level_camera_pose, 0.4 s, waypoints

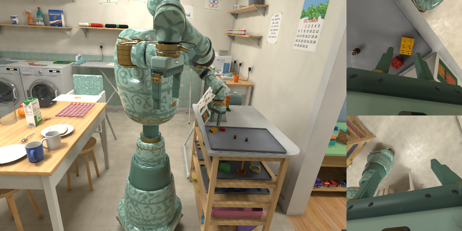R -10 187 593, 0 100 0, -42 0 -91, 110. L 291 535 1248, 0 100 2, -56 -2 83, 46. Base. Camera 610, 2 37 93, 100 -5 0
R498547398500600500458500409110 L573634562500600502444498583046 B500500500

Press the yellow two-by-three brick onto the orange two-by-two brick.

L572634562500600501442499581046
